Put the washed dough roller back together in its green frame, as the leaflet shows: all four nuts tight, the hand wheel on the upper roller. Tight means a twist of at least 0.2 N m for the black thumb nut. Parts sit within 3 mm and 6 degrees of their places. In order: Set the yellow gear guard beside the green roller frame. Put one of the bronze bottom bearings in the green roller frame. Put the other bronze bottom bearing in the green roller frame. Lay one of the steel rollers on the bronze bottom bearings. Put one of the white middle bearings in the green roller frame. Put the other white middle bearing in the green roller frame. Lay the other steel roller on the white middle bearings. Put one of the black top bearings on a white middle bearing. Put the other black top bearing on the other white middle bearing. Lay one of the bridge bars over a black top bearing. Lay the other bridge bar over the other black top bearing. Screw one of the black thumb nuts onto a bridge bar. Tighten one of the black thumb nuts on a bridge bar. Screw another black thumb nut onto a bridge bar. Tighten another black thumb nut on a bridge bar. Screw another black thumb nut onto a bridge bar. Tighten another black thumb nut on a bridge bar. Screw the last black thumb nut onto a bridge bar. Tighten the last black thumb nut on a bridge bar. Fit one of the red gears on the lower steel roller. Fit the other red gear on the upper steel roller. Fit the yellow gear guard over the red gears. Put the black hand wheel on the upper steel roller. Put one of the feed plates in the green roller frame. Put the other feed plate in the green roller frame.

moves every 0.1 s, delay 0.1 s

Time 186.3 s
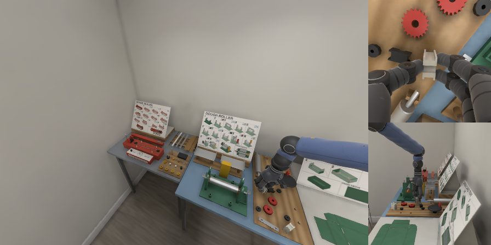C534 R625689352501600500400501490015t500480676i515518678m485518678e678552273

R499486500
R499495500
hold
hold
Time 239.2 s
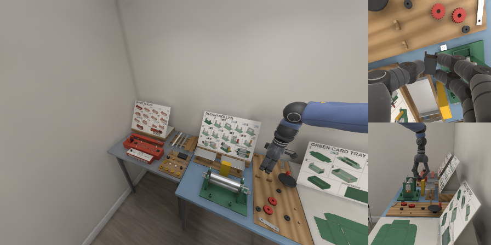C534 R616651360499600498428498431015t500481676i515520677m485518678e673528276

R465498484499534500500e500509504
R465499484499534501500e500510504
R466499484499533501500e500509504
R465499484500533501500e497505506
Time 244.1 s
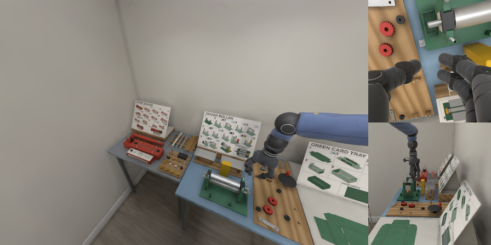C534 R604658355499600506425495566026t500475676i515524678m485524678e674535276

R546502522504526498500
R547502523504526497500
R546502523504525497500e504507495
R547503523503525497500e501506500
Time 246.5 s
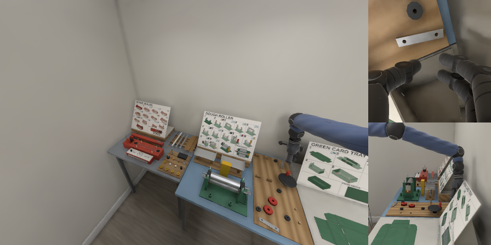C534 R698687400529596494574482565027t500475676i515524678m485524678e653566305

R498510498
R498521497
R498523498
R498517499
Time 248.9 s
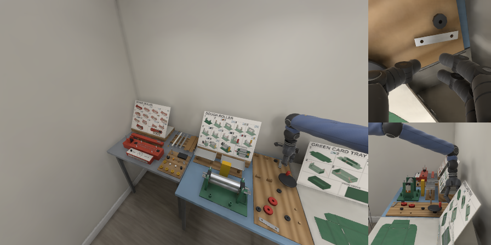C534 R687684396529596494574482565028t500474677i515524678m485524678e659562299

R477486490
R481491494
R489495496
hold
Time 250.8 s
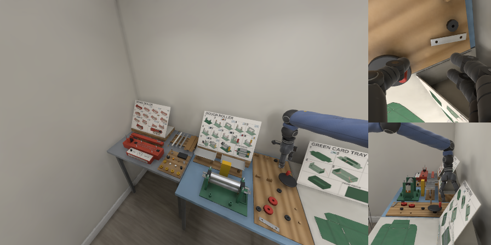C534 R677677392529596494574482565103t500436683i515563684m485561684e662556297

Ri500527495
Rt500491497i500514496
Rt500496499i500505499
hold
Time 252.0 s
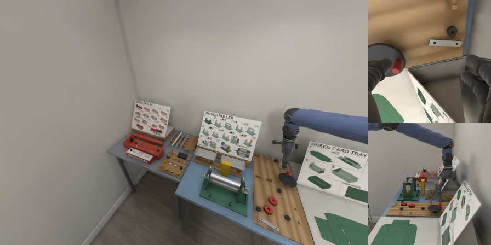C534 R677674394530595498554485583116t500427677i515566678m485565678e663552295

R499496502498483501500t500508500i500488500m500487500e501493498
R498496503498482501500t500508500i500488500m500487500e501495498
R498498502498482501500t500509500i500488498m500488495
R499497503498482501500t500509500i500488492m500488489
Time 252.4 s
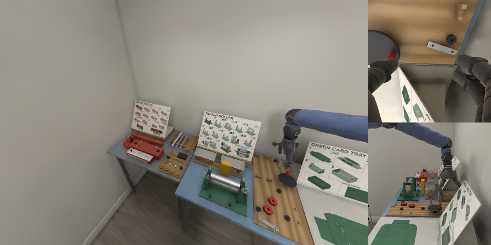C534 R677674395529596502530489595091t500437677i515552678m485549678e664550294

R499497502497482501500t500510500i500488487m500487484
R499497502498482501500t500510500i500488485m500488488
R499498502498482501500t500511495i500489490m500489493
R499498502498482501500t500512489i500490495m500492498
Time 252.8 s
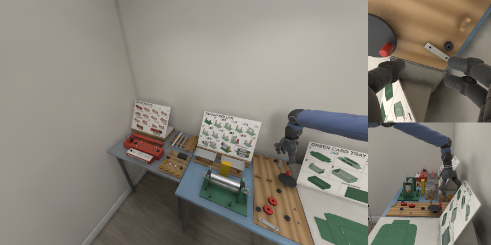C534 R677673396526596506504493600061t500449677i515534663m485532661e665548292

R499498503497483502500t500512484i500498498
R499498503497483502500t500512487i500496500e498499502
R499499503498482502500t500509493i500497500
R499499502497482503500t500507498
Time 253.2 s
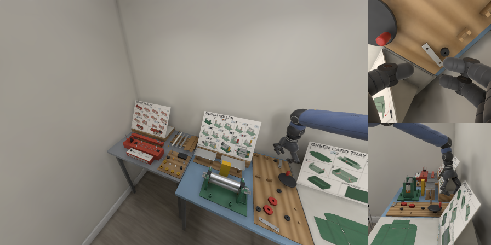C534 R677673398522597508477497597038t500466660i515528660m485526660e666546291

R499498502497483503500i500499500
R499498503497483503500t500496502i500497499m500497499e495498506
R499499503497482503500t500502500i500499500m500500499
R499498503497482503500m500501500
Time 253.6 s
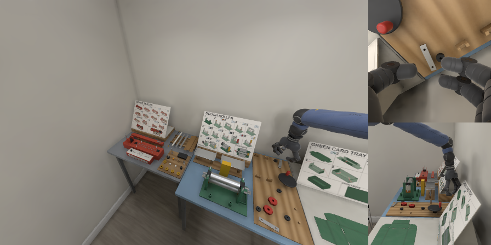C534 R677674399515599508452500588034t500469660i515525660m485525660e665545292

R499500503497483503500
R499500503497483503500i500501500e495512508
R499501503497482504500
R500501503496483504500
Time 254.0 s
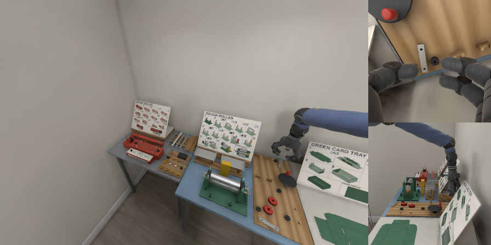C534 R677674401508599507431501572031t500472659i515525660m485526660e664545294

R500502503496484503500
R498506503497485502500e489515515
R499510502497486502500e489523515
R500513501497488502500e488524516
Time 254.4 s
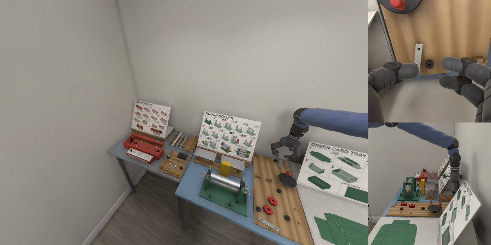C534 R677677402502600502415501553031t500472659i515526660m485526660e660548298

R499516501498492502500
R498519500
R500520498
R502518497500500499500
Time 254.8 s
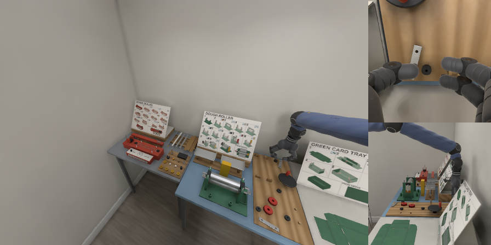C534 R677685403499600500411500545031t500472659i515526660m485526660e657555302

R505514496
R507511495
R509509495
R508508495
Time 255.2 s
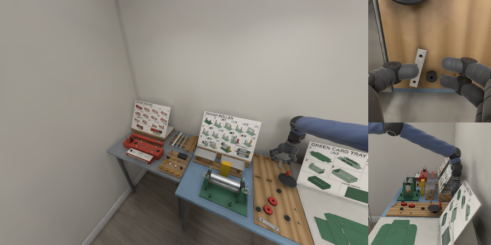C534 R681692401500600500410500544031t500472659i515526660m485526660e657561302

R508507495
R507506495
R505505496
hold
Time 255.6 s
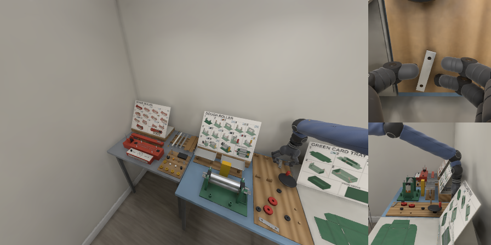C534 R684696400500600500410500545031t500472659i515526660m485526660e657563302

hold
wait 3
R499498499
hold
R499498498
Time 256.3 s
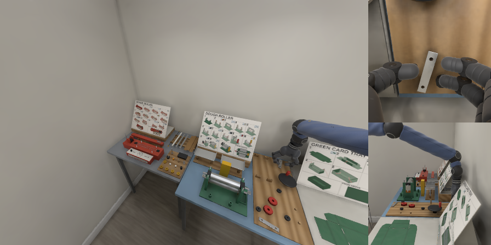C534 R685696400500600500410500545031t500472659i515526660m485526660e657564302

hold
R499498499
R499500500
R498508500
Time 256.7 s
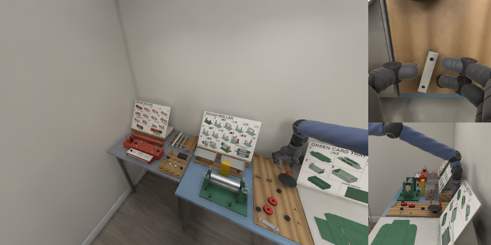C534 R685696400500600500410500545031t500472659i515526660m485526660e657564302

R498516500501500500500
R498517500
R498513499
R498506499
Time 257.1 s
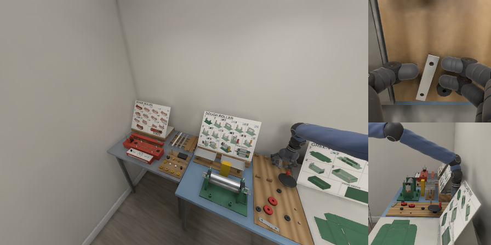C534 R685704400500600500410500544031t500472659i515526660m485526660e655569303

hold
hold
Rt500504500i500496500m500496500
Rt500505500m500495500
Ri500495500
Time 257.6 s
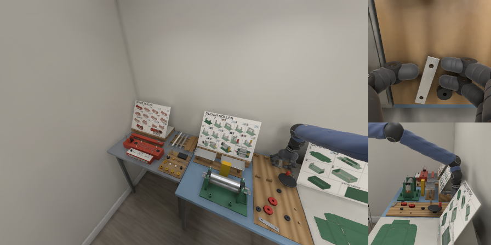C534 R685704400500600501410500544027t500475658i515524660m485524660e656570303

Rt500503500i500495500m500495500
Rt500502500m500495500
Rt500503500i500495500m500495500
Rt500499500i500500501m500495500
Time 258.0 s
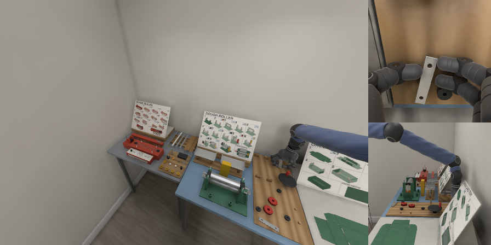C534 R685704400500600501410500544018t500478658i515519660m485518660e656570303

Rt500498500i500501500m500495500
Rm500495500
Rm500495500
Rt500502500i500499500m500500499
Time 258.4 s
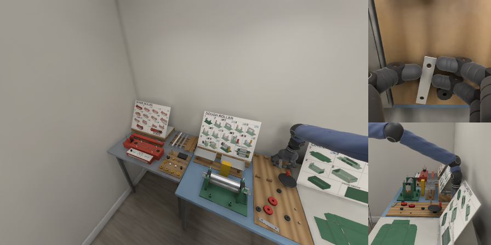C534 R685704400500600501410500544016t500477658i515519660m485513660e656570303

R499499499t500506499i500496499m500499499
Rt500508497i500494498m500497498
Rt500507497m500495498
Rt500507497i500494498m500494497
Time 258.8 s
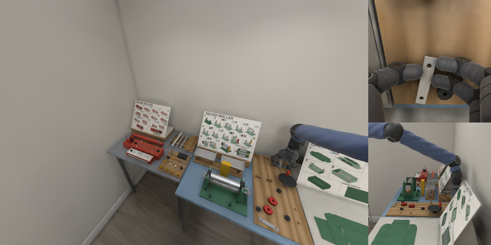C534 R685704400500600501410500545013t500479658i515518659m485513660e655570303

hold
hold
Rt500507497m500494497
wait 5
R498495499
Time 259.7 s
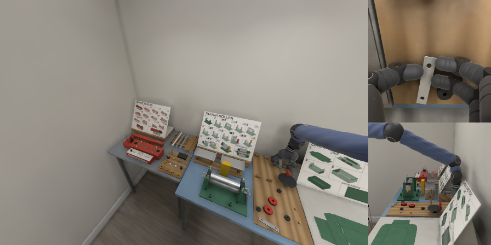C534 R685704400500600501410500545013t500480658i515517659m485513660e655570303

R498490499
R499484499
R499482499
R499487499t500507496i500499499m500493496
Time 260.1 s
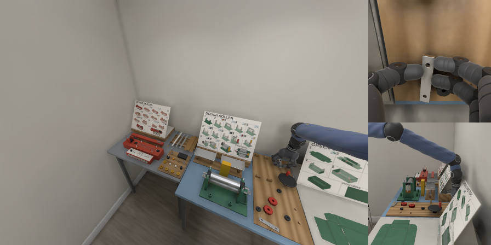C534 R684700400500600501410500544011t500480659i515514659m485513660e657566301

Rt500508496i500498500m500491497e493500506
hold
hold
R493487501
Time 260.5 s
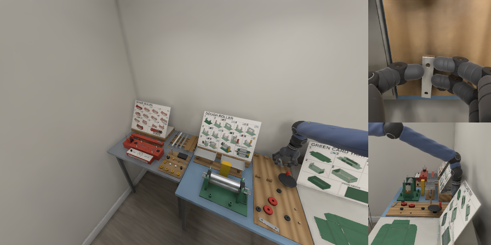C534 R685698400500600501410500545011t500481659i515514659m485513661e657565302

R487476504
R482469506
R480467506
R483459504t500508496m500491494
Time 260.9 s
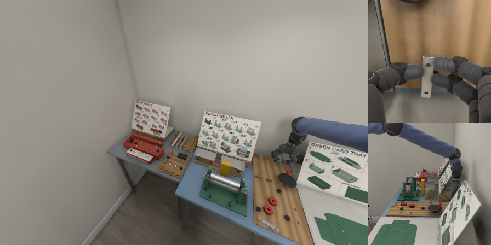C534 R680691402500600501410500545010t500481659i515514659m485513661e657559301

R486453499
R481451495
R472456492500499500500e504472492
R463465489500499499500
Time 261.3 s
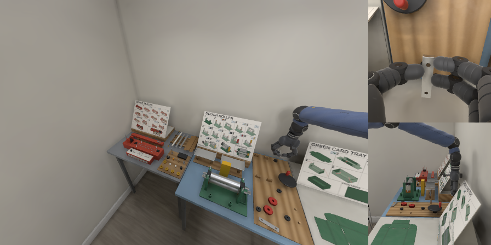C534 R672670401501600501410500544010t500481659i515514659m485513661e661544296

R454474487
R450485486500500499500
R448491485500499499500
R447495485500499499500e500496499
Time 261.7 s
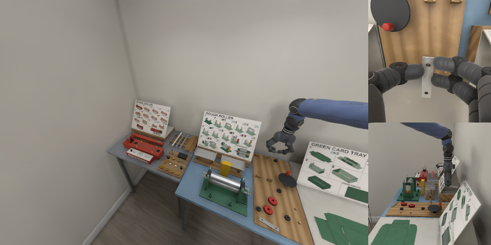C534 R656661397503600502410501544010t500481659i515514659m485513661e664538292

R448496485501499499500e499497501
R448496485e497499504
R447496485e496500505
R448496486501500499500e494499507
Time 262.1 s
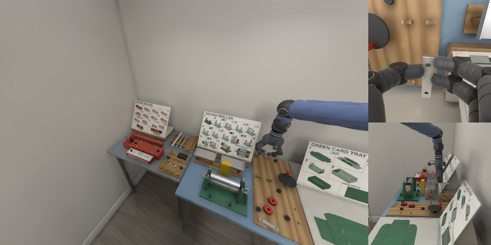C534 R634660390505600504410503543010t500481659i515514659m485513661e664535291

R447497485501499499500e492500510
R448497485500499499500e491502512
R449497485500499499500e489502514
R448497485t500508495i500499500m500490493e487500515
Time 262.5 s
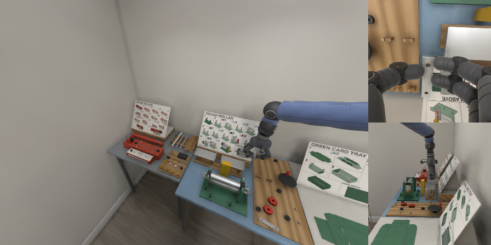C534 R612659384507600505409504542010t500481659i515514659m485513661e661534295

R448496485501499499500e485498516
R447496485e484499517
R447496485501499499500e482500519
R448496485e479501521
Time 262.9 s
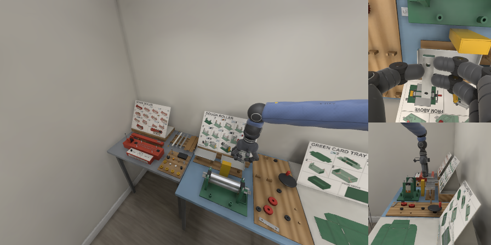C534 R587658377509599507409505541010t500481659i515514659m485513661e652532304

R449497485500500499500e476497522
R448497485501500499500e467482524
R448496485501499499500e465481524
R449495485501499499500e467491523
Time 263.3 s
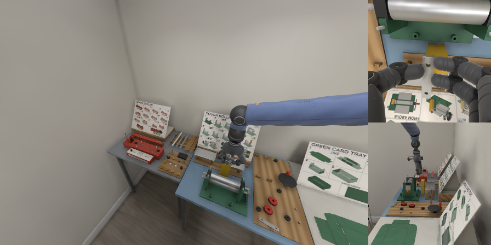C534 R568658371511599509409506541010t500481659i515514659m485513661e642528312

R449497485500499499500
R451498485500499499500
R454501486501499499500e462493521
R467507490e465487516
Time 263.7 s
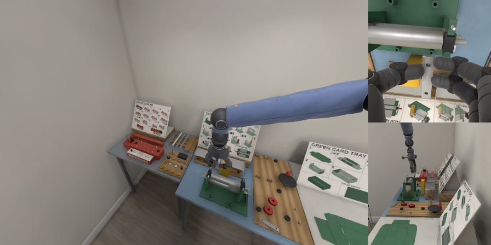C534 R547657365512599510408508539010t500481659i515514659m485513661e627526322

R483512495e479497510
R494509498e494504504
hold
R500499499
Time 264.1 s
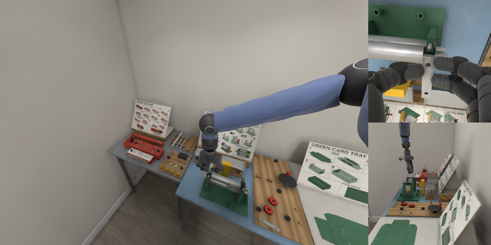C534 R539661362513599511408508539010t500481659i515514659m485513661e617523327

R499499499500500500500
Ri500499501m500489494
hold
hold
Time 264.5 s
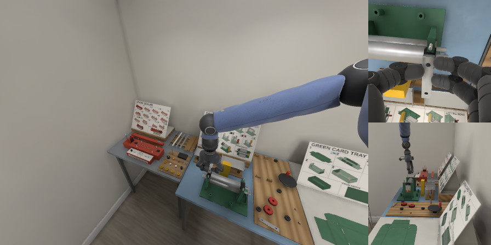C534 R539661362513599511408508539010t500481659i515514660m485513661e617523327

R498499500
hold
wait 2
R497499494499500501500
R495499490498500503500
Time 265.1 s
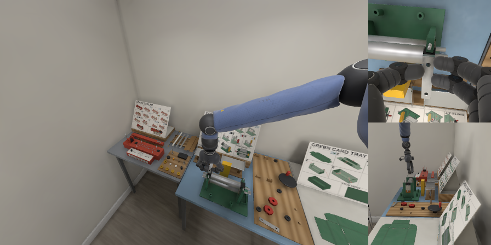C534 R538661363513599511408508539010t500481659i515514660m485513661e617523327

R495499488498500503500
R496500490498500503500
R496502494
R498504498
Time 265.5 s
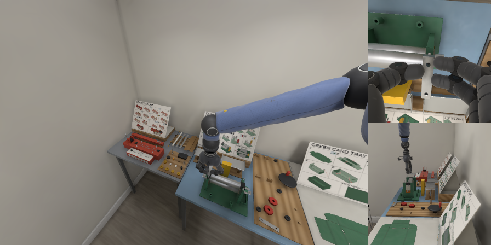C534 R537662358508599508408505539010t500481659i515514660m485513661e620526326

R498505499
R498505499
hold
R499500499
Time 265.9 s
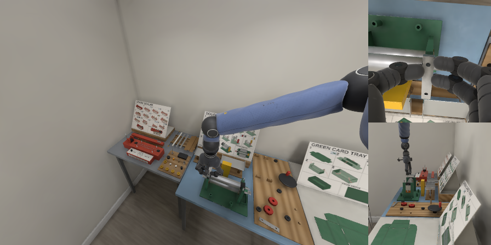C534 R537664358508599507408505539010t500481659i515514661m485513661e620527327

hold
hold
R499505500
R499509499
R499512499m500490495
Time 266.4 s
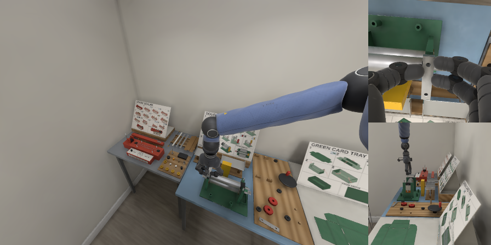C534 R537664358508599508408505539011t500480658i515514661m485513660e621528327

R499513499t500508497i500495497m500492497
R499512499
hold
hold
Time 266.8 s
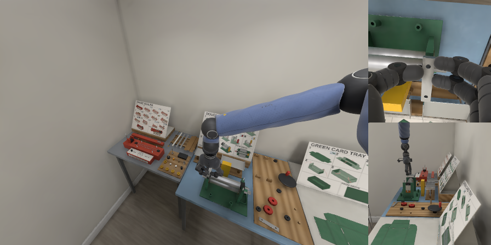C534 R537666359508599508408505539012t500480655i515515659m485514660e620529328

R498510500
R498509500t500507500i500497499m500494499
R497502499
R498499499
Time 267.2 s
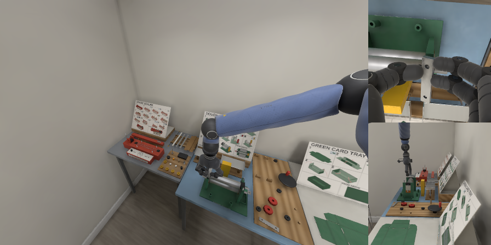C534 R537667358508599507408505539011t500480657i515514658m485512659e620530328

R498497499
R498496499e499496499
R498496499e500496499
hold
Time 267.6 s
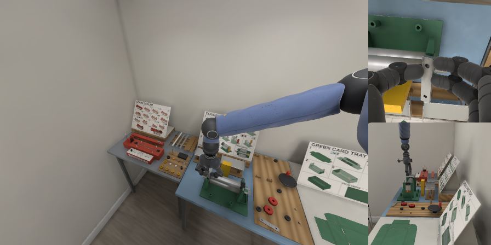C534 R537666358509599507408505539010t500480659i515514659m485513661e620528327

hold
Rt500507496i500496498m500493496
Rt500506497i500497499m500495497
Rt500502499i500499500m500498499
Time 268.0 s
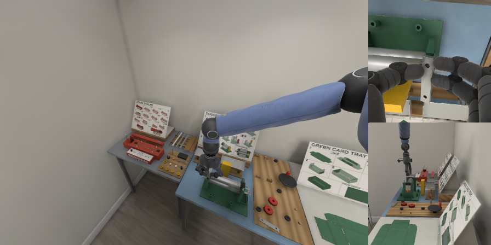C534 R537666358508599507408505539010t500480659i515514659m485513661e620528327

Rt500499500i500501500m500501500
Rt500498500i500503500m500502500
R498498500t500496500i500504500m500504500
Rt500494500i500506500m500509500
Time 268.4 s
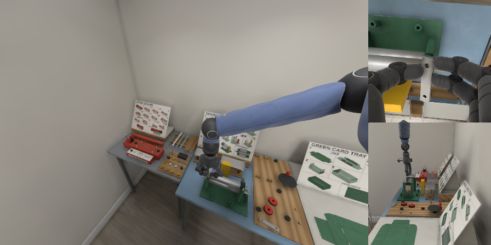C534 R537666358508599507408505539013t500479659i515516659m485514661e620528327

Rt500496499i500507500m500509499
hold
Rm500503500
Rt500501500
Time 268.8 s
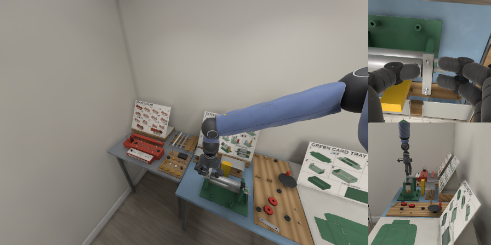C534 R537666358508599507408505539025t500474658i515522660m485522660e620528327

hold
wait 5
R499487499t500497500i500504500m500503500
R501476498500499500500
R512476490499494500500t500497500
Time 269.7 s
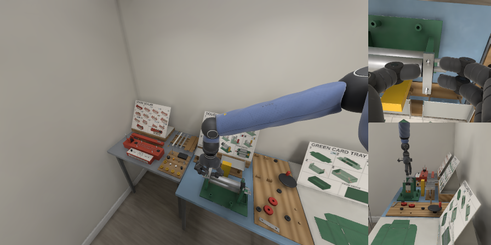C534 R537662358508599508408505539028t500474658i515525660m485525660e621524325

R526484481499489500500e529487478
R537493476499486500500e539491472
R541502473499484501500e543499469
R541507472499483500500e544503468
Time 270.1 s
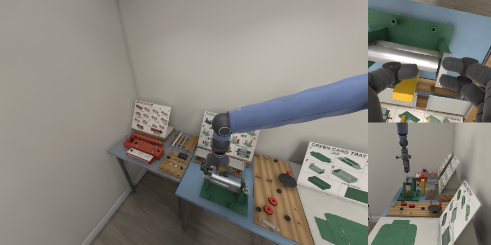C534 R547657351507599508403505525032t500472658i515527660m485526660e632520318

R540507472499483500500e542504466
R540506472498483500500e542504463
R541506472498483500500e542505460
R541506472498484500500e541506458
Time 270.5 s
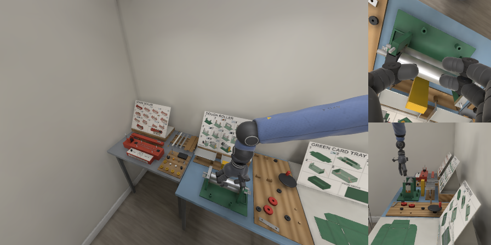C534 R567660338504600507400504496032t500472658i515527660m485526660e654521299

R541506472498484500500e540507455
R541506472498483500500e538507453
R541507472498483500500e535507452
R541506472498483500500e533506450
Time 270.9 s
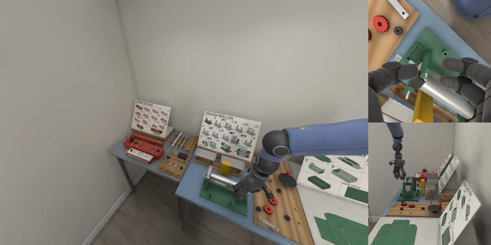C534 R583663328502600506403503474032t500472658i515527660m485526660e666523285

R541507473498483500500e530508450
R540511474498484500500e527511451
R537516475498485499500e524517456
R532523478498487499500e524534459
